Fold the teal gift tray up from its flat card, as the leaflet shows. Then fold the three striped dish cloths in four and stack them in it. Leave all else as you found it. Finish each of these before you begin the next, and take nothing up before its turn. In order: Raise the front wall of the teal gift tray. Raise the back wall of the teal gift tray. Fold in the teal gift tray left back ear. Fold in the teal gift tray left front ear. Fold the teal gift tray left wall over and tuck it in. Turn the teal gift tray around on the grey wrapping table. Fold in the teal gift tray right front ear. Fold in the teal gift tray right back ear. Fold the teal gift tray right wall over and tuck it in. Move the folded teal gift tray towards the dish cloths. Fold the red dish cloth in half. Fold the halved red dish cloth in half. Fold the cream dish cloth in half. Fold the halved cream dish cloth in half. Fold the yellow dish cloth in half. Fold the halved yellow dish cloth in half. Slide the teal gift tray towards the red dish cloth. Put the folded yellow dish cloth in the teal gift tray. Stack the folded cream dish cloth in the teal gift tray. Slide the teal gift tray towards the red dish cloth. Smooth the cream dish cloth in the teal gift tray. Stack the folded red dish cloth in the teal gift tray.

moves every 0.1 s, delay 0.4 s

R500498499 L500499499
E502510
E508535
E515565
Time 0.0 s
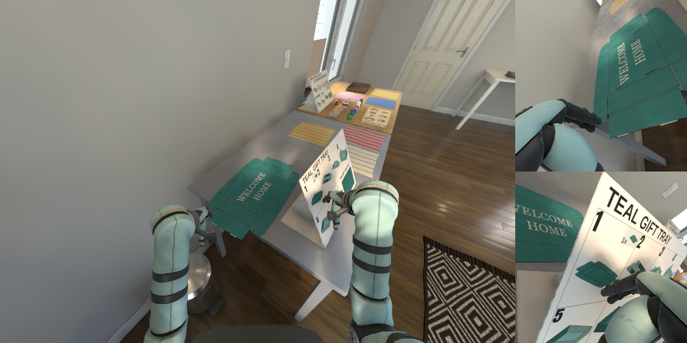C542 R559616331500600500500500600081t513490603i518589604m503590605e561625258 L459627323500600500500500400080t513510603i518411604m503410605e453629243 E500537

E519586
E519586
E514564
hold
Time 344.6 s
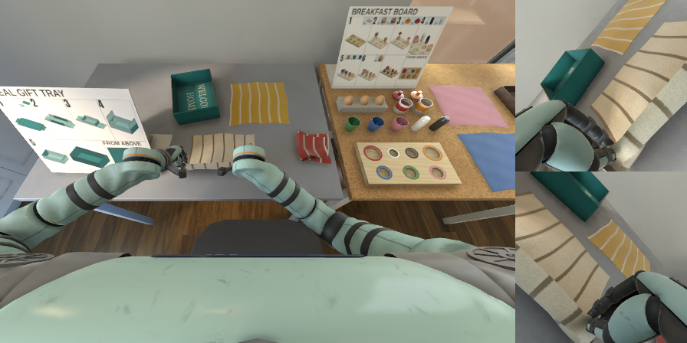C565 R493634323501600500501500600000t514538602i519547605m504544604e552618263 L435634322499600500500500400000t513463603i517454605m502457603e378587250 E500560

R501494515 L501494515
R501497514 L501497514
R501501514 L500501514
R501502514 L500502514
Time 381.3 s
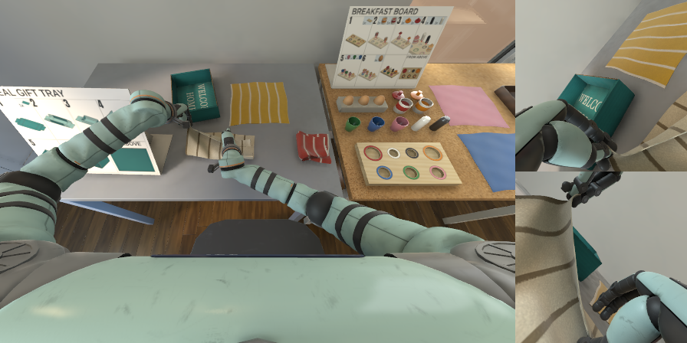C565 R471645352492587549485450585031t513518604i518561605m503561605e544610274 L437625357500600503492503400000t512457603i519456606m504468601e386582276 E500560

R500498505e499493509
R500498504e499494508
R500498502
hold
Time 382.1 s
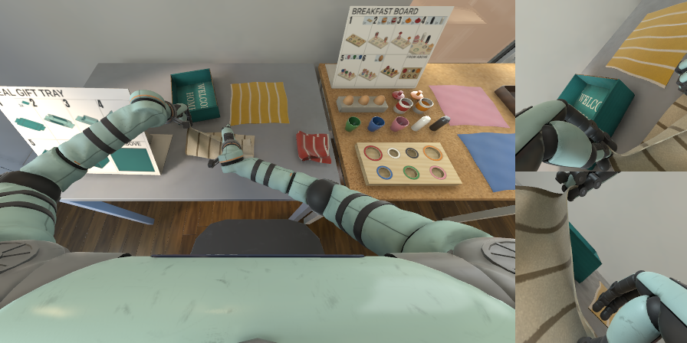C565 R471645357492587549485450585031t513518604i518561605m503561605e544606281 L437625357500600503492503400000t512457603i519456606m504468601e386582276 E500560

R507498500e508498504
R509499499e510497506
R509499500e510498505
R509498500500499501500e509499503
R509498499e508500501
R509499499e507501501
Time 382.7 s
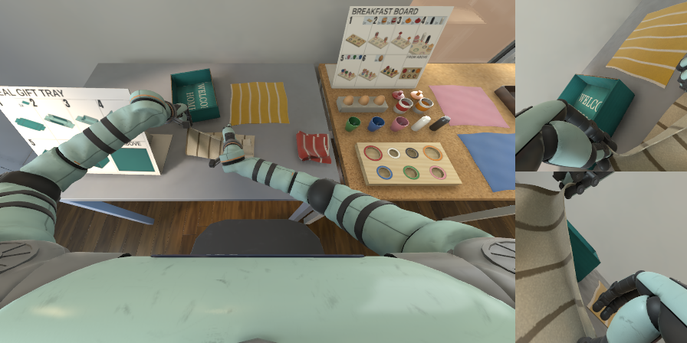C565 R473645357492587549485450585031t513518604i518561605m503561605e547605283 L437625357500600503492503400000t512457603i519456606m504468601e386582276 E500560

R508499500
R508498500
R508498500
R506499499
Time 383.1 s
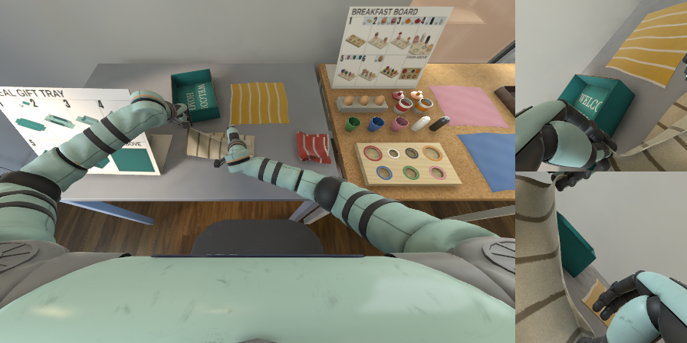C565 R476645357491587549485450585031t513518604i518561605m503561605e551606283 L437625357500600503492503400000t512457603i519456606m504468601e386582276 E500560

hold
hold
hold
R504498499
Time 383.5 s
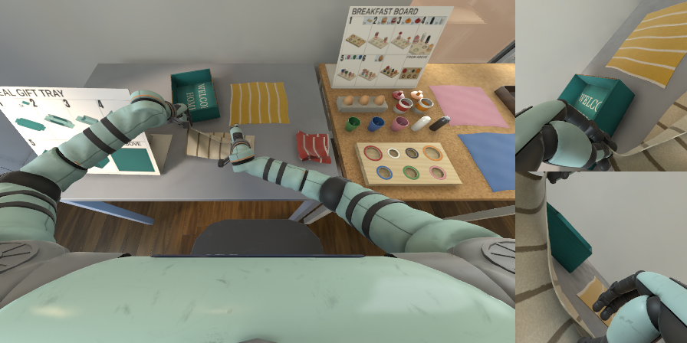C565 R479645357491587549485450585031t513518604i518561605m503561605e553606283 L437625357500600503492503400000t512457603i519456606m504468601e386582276 E500560

R508498499
R510499499
R510499499
R509498499
R509498500
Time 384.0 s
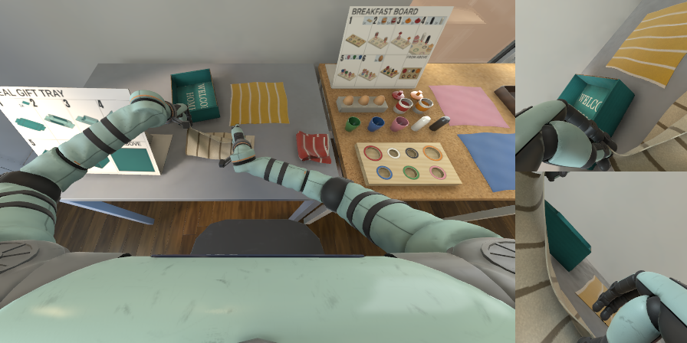C565 R480645357491587549485450585031t513518604i518561605m503561605e554607283 L437625357500600503492503400000t512457603i519456606m504468601e386582276 E500560

R509498499
R509499499500501500500
R509499499
R509498499t500502500i500498500m500498500
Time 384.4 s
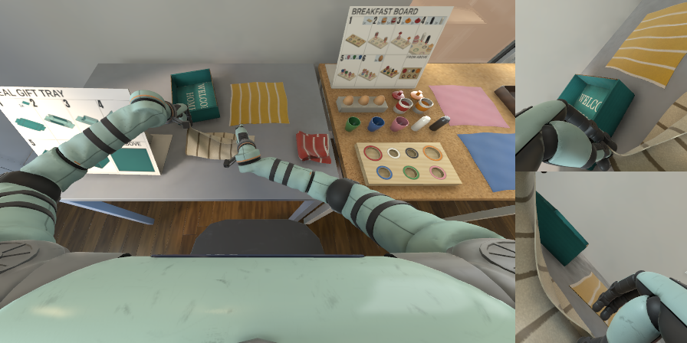C565 R484645357491587549485450585031t513518604i518561605m503561605e558607282 L437625357500600503492503400000t512457603i519456606m504468601e386582276 E500560

R507498498t500503500m500499500
R504499497t501512498i500492499m500496499
R502499497t500503500i500497500m500496500
R501500496t499502500i500496500m500496500e502498502
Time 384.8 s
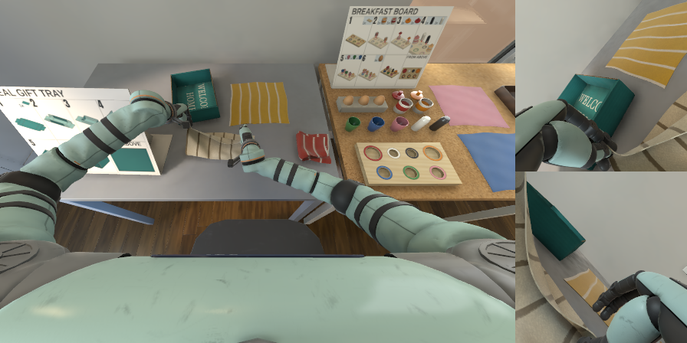C565 R487645357491587549486450586031t513518604i518561605m503561605e561608282 L437625357500600503492503400000t512457603i519456606m504468601e386582276 E500560

R501500496t499500501i500497501m500496501e502498502
R502499497m500496501e501500500
R502499497t500502500i500495500m500495500
R501499496t500503501i500494500m500494500
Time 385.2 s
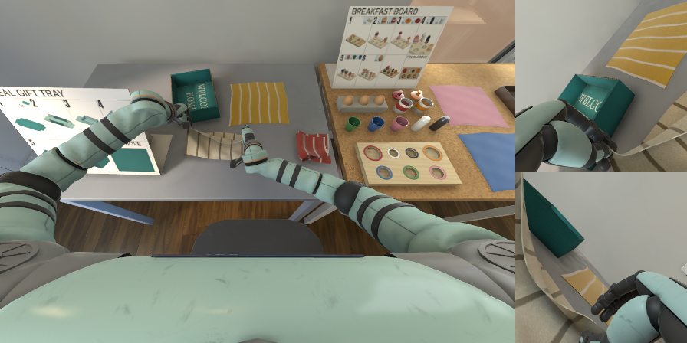C565 R489645356491587549486450585020t514525603i518556605m503558605e562608281 L437625357500600503492503400000t512457603i519456606m504468601e386582276 E500560

Rt500504501m500494500
R501499497t500504500i500494500m500495500
R501500497t500506500i500494500m500494500
Rt500506500i500494500m500494500
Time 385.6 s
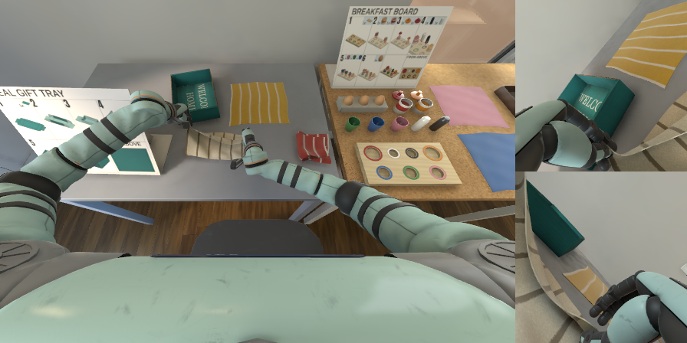C565 R489646355491587549486450585015t513525604i518552606m503552605e563609281 L437625357500600503492503400000t512457603i519456606m504468601e386582276 E500560

Rt500506500i500493499m500494500
Rt500506500i500494498m500494500
Rt500507499m500495499
Rt500508499i499496499m500498499
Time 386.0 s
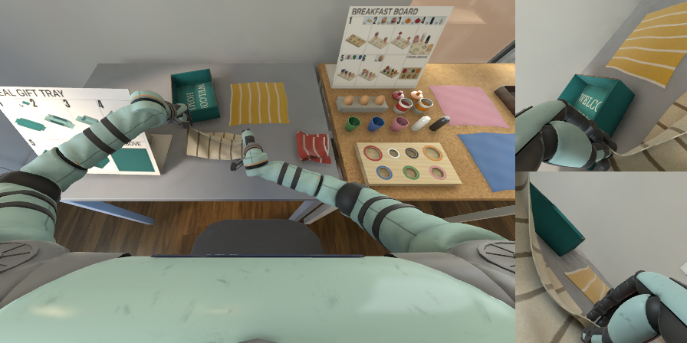C565 R489646354491587549486450585005t513529605i518546606m503546606e564609280 L437625357500600503492503400000t512457603i519456606m504468601e386582276 E500560

Rt502518493i498489495m501494496
Rt504529485i497481490m501490494
Rt505536479i497475487m502487493
Rm501488493
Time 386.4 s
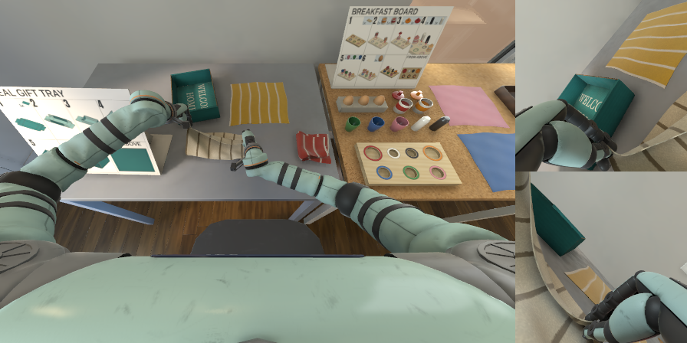C565 R489646354491587549486450585000t512532606i518543606m503540606e563609280 L437625357500600503492503400000t512457603i519456606m504468601e386582276 E500560

R501499499t505532481
hold
hold
Rt507532482m502487493
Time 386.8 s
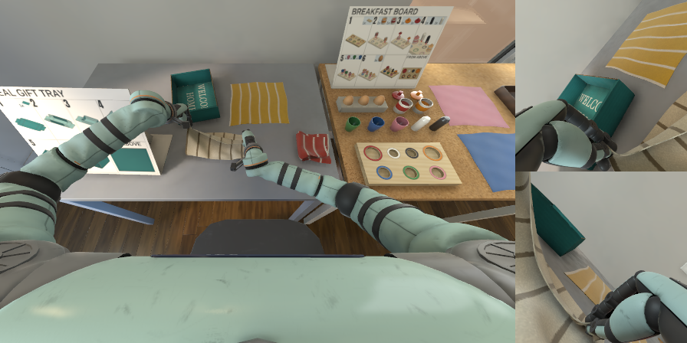C565 R489646354491587549486450585000t512537604i518542605m504539605e563609280 L437625357500600503492503400000t512457603i519456606m504468601e386582276 E500560

hold
hold
Rm502487492
hold
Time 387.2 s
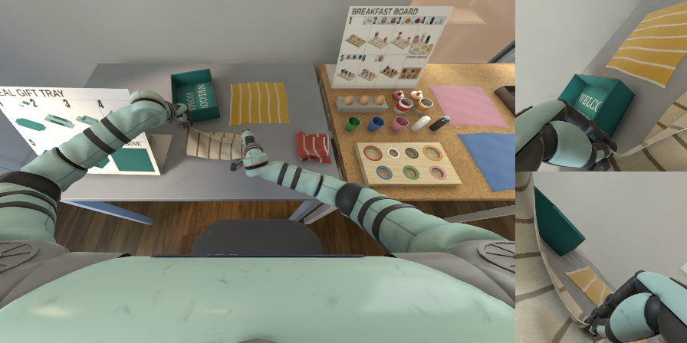C565 R489646354491587549486450586000t510538604i518537604m503539606e563609280 L437625357500600503492503400000t512457603i519456606m504468601e386582276 E500560

R501498499 L501499499
R502495500497501499500 L500500499499500500500
R503491500494501499500 L499502499499499500500
R502490500493501498500 L499502500499499500500
R502490500493502498500 L499502500499499501500
R503490500493502499500 L499502499499499501500
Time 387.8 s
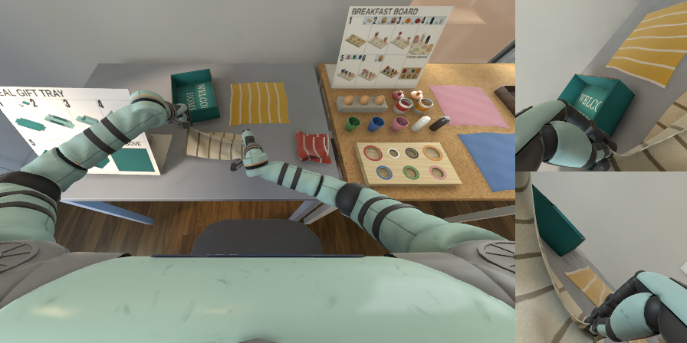C565 R490645354492588547486452587000t510542603i518539604m502542607e563609280 L437626357500600503492503400000t512457603i519456606m504468601e386582276 E500560

R503489500492501499500 L499502499498499500500
R503488502490501499500 L499503500497499500500
R504489503489502498500t508526484 L499504501496500501500
R504490503489502498500 L498505502496500501500
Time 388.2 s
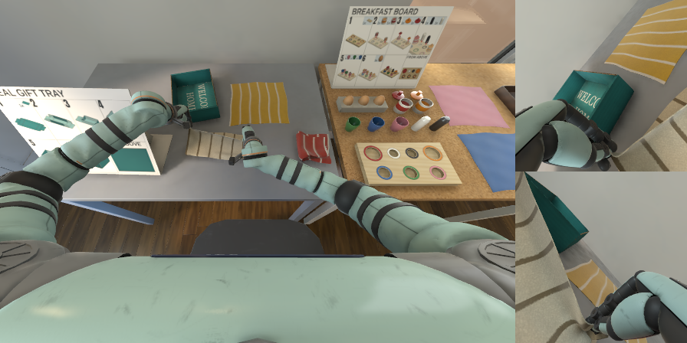C565 R490642354495593538487462592000t508543602i518538604m502544608e562608282 L436627357500600501494501400000t512457603i519456606m504468601e387582276 E500560

R503490503488501499500e493491511 L498505502496499500500
R504489503488501498500 L498505501495499500500
R504490503488502498500 L498505501495499501500
R503495504489501499500 L498505502495499501500
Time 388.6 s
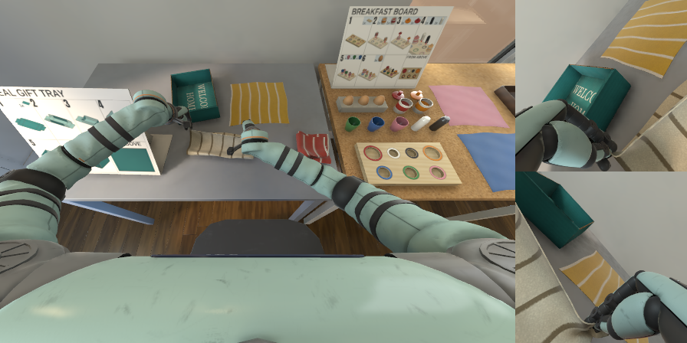C565 R491638355497597524488475596000t509544602i518538604m502545608e561606284 L435630357500600496494496400000t512457603i519456606m504468601e387582277 E500560

R503501505489501499500 L498506503495500501500
R503503506489501498500 L499506504494500501500
R503504506490501498500 L498506504494500501500
R504504506490501499500 L498506503494500501500
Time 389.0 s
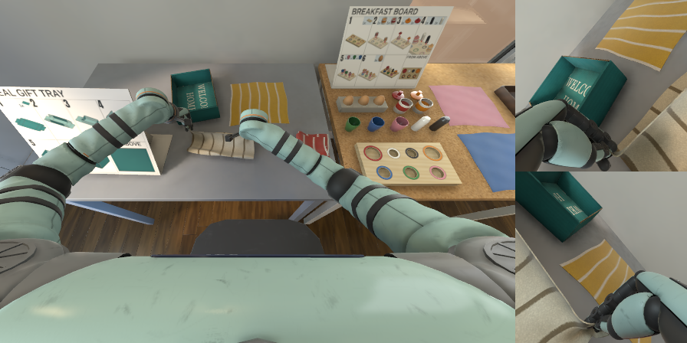C565 R492635356499600506490494599000t509544602i518538604m502546608e557603287 L435633358500599489496489401000t512457603i519456606m504468601e389582279 E500560

R504504505491501499500 L498506503494500501500
R503505503493500499500 L498506502496500501500
R503507502495500499500 L499507501497500501500
R504508502497500499500 L499508501497500501500
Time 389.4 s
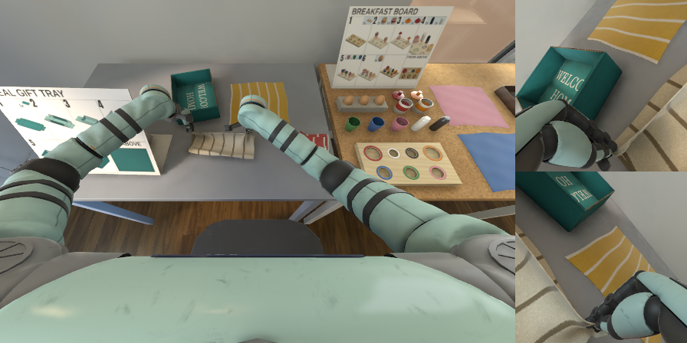C565 R492637358501599490491510599000t508545602i518538604m502546609e552599291 L434636360500598479496480402000t512457603i519456606m504468601e393582283 E500560

R504508502497500499500 L498507501497500501500
R504509502497501499500 L499507501497500501500
R504508502497501499500 L499507501
R503504501 L498504500499500501500
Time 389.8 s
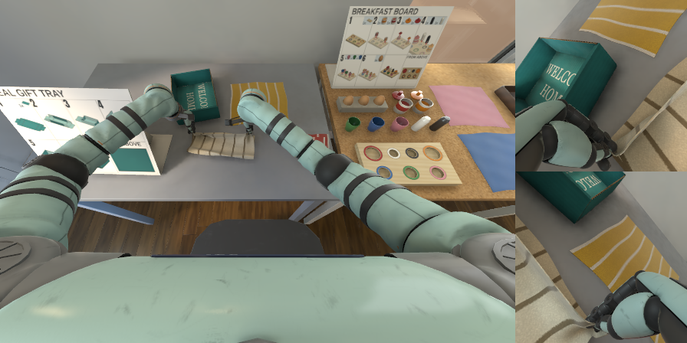C565 R492640359502598479491521597000t509545602i518538604m502546609e548596294 L434640361500596473496473404000t512457603i519456606m504468601e396583286 E500560

hold
hold
hold
R504499500500500500500
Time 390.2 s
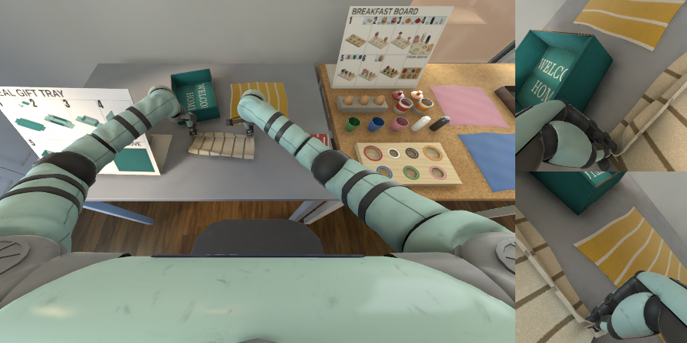C565 R492644360502597474492526596000t509544602i518538604m502546609e546593295 L434644361500595469496469405000t512457603i519456606m504468601e399584287 E500560

hold
R503495497503500500500 L499494497503500501500
R502487494506500500500 L500486493508500501500
R501482491507500500500 L500481490511500501500
R501481490508500500500 L501479489511499501500
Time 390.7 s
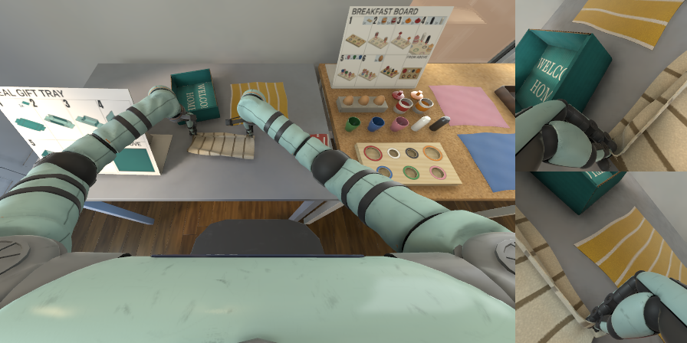C565 R492644360502597474492526596000t509544602i518538604m502545609e545593295 L434644361499595469496469405000t512457603i519456606m504468601e399584288 E500560

R501482487508500500500e514507496 L501481485510499500500
R501483481508500501500e518507497 L500483479509500500500
R502484477508500501500e519507496 L500483476508500500500
R502484475507500500500e518505496 L500483475507500500500
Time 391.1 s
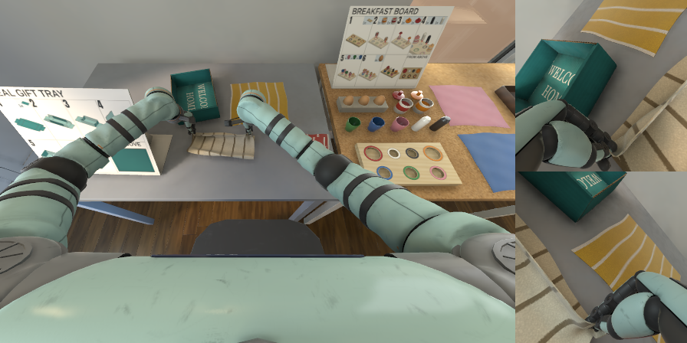C565 R492639358501598481492519598000t509544602i518538604m502545608e548596293 L434639359499598479496479402000t512457603i519456606m504468601e394583283 E500560

R502484474507500500500e514506495 L500484474507500500500
R501485474507500501500e510509491 L500484474507500500500
R501489473507500501500 L500488473506500500500
R501496472506500500500 L500495472505500500500
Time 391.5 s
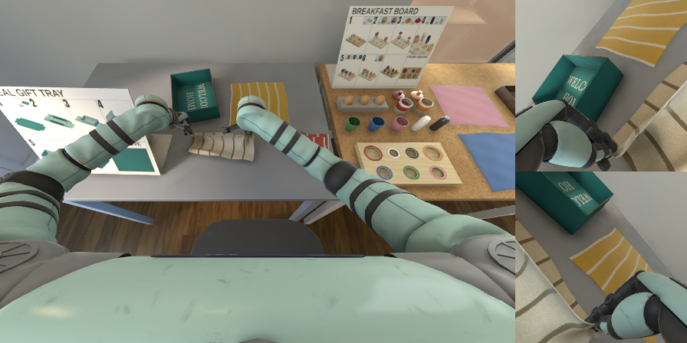C565 R492631350500600495491505599000t509544602i518538604m502545608e557600290 L435631351499600495497494400000t512457603i519456606m504468601e384582272 E500560

R501501471504500500500 L500500470505500500500e489497477
R501502470504500500500 L500501470505500500500
R502502470504500500500 L500502470504500500500
R502502471504500500500e505510484 L501502470504500500500
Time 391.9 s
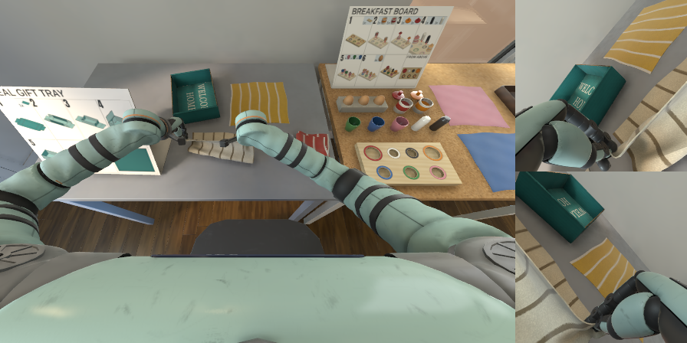C565 R492626341499600504491496600000t509544602i518538604m502545608e560604286 L435626342499600504497504400000t512457603i519456606m504468601e379580265 E500560

R501502471504500500500e505509485 L500501470505500500500
R501502471504500500500e504510484 L500501470505500500500
R501504474504500501500 L501504473504500500500
R501506478503500500500 L501506477
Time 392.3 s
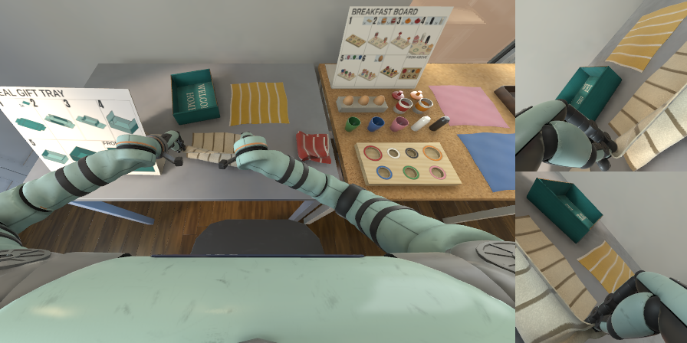C565 R492627327499599512491488599000t509544602i518538604m502545608e562611277 L434627328500599512497512401000t512457603i519456606m504468601e375580252 E500560

R501508481502500500500 L500507480502500501500
R501508481502500500500 L500508481503500501500
R502508481502500500500 L501508481502500500500
R502508481502500500500e505503492 L501507481502500500500
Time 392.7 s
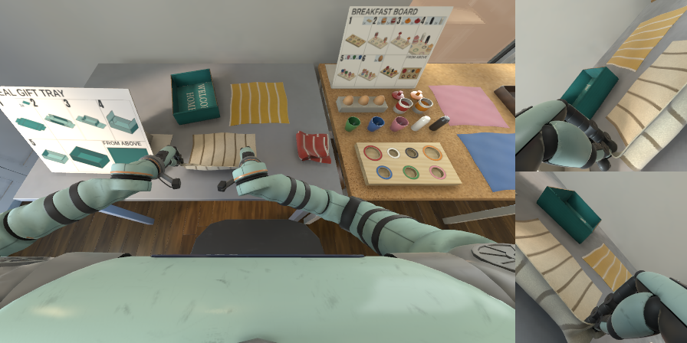C565 R492629315498598518492482598000t509544602i518538604m502545608e564615270 L435629316500598518497518402000t512457603i519456606m504468601e373580242 E500560

R501508481502500500500 L500507481503500500500
R501508481502500500500 L500508481
R501508481502500500500 L501508481502500500500e501499483
R501508482502500501500 L501507481503500500500e501499483
